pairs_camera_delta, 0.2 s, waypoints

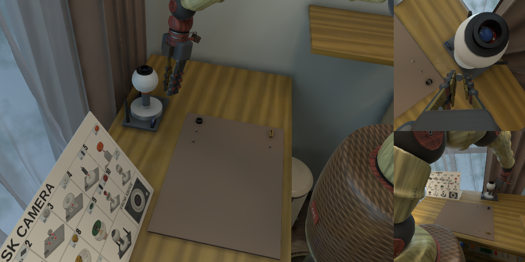R -90 -147 1202, -18 79 58, -71 -52 49, 17. Camera 829, 6 -72 -69

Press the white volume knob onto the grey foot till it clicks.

position x=-23 y=-9 z=+32 rotation rx=+1.0 ry=-2.6 rz=-1.6 grip=-9
